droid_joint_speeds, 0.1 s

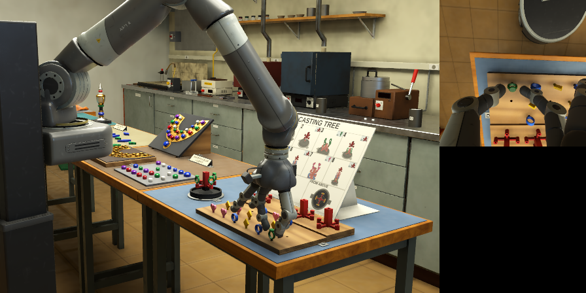R joints 54 46 -2 101 -5 41 -149, 375 -450 41, 1 4 -100, 21 98 4, 28, tips 0 -27 176, 30 124 157, 0 25 178, -30 124 157. Torso joints 832. Base. Camera -616 -1223 480, 71 68 -19, 70 -72 1

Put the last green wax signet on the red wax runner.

[0.01, 0.09, 0.01, -0.02, 0.02, -0.07, 0.02, 0.82, 0.000, 0.000, 0.000, 0.000, 0.000, 0.000, 0.000, 0.000, 0.000, 0.000, 0.000, 0.000, 0.001, 0.000, 0.000, 0.00]
